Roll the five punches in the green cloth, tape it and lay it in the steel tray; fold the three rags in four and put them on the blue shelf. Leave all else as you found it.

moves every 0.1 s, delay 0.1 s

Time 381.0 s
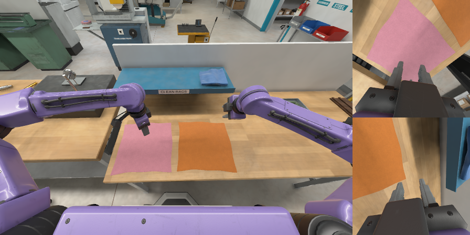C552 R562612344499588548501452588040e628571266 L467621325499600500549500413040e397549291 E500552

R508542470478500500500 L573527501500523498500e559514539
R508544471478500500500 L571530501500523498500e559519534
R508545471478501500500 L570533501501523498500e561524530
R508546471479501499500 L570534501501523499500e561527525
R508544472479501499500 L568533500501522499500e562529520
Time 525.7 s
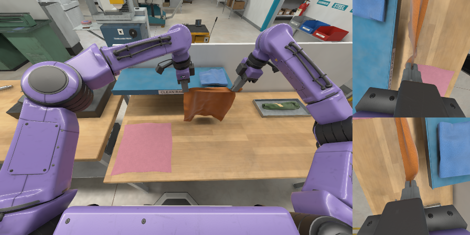C552 R569591361483598511497489599002e616570285 L511591359517598511503511401004e435539301 E500552

R503528468503500500500 L499527468503500501500
R503528468 L499528468502500500500
R503529468501500499500 L499529468502500500500
R503529468501499499500 L499529468e487500498
R503529468 L499529468
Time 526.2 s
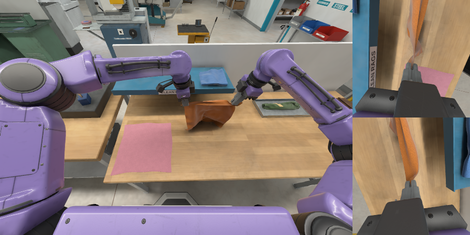C552 R570602349483597514497485599002e624574273 L511602347517597516503515401004e429537299 E500552

R503529468501500499500 L498530469501500501500
R503529469501500499500 L498530469
R503530469502500499500 L499530469501500501500
R503530469 L499530468501500500500
R503530468 L499530468e499501500
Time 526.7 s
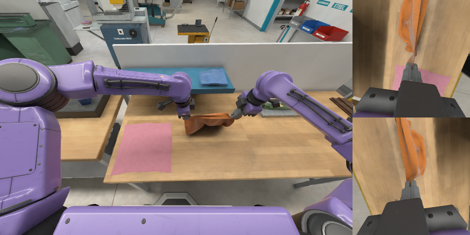C552 R570614337483597516497483599002e630575261 L512614336517597517503517401004e427537298 E500552

R503529468 L499530468e500502501
R503529468 L498530468e502503502
R503530468499500499500 L498530468499500501500
R503530468 L499530468
R503530468498500499500 L499530468498500501500
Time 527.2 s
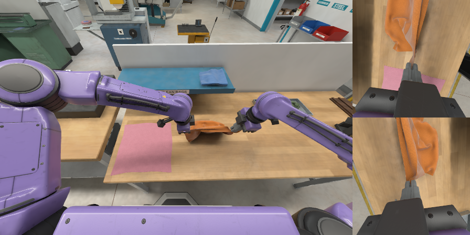C552 R571625325483597516496483599002e633574250 L512625324517597517503517402004e428538299 E500552

R503530468 L499530468
R503529468498500499500 L498530468e509505504
R503529468 L498530467498500500500
R503529468498500499500 L498530467
R503530468 L498530467498500500500
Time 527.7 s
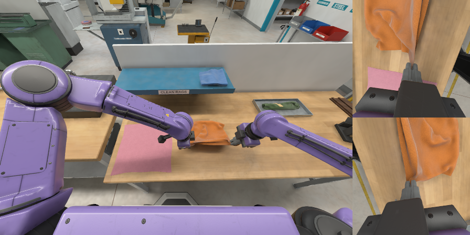C552 R571637314483597514496485599002e634572241 L512637312517597515503515401004e432539301 E500552

R504529468498500499500 L499530467497500501500
R504528468497500499500 L499529467497500501500
R503523472 L498524472497500501500
R503518478 L498519477e509508504
R502511486498500499500 L497512485e504507503
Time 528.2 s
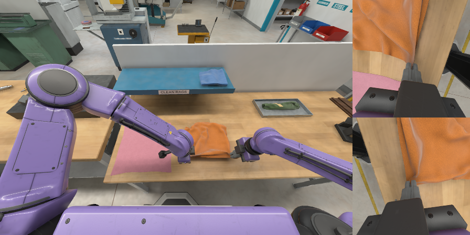C552 R572648301482598511496488599002e634570235 L513648300517598512503512401004e438542302 E500552

Le501505502
Re499497500 L497502496499500500500
hold
hold
hold
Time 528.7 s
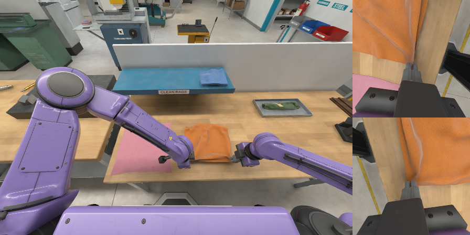C552 R572650299482598509496490599002e635570235 L513650298518598511503511401004e438544303 E500552

hold
hold
R502502499 L498502498
R502503499 L499504498
R501506498 L499506496
R500507497501501499500 L499507496
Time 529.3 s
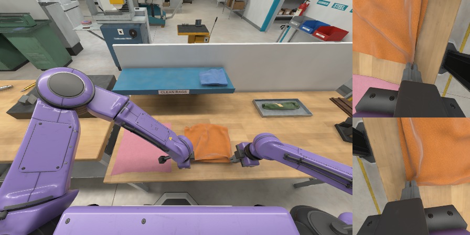C552 R572650299482598509496490599002e635570235 L513650298518598511503511401004e439544303 E500552

R500508497 L500508495499500502500
R499508497 L500508495
R500507497 L500507495
R500506497 L500506497
hold
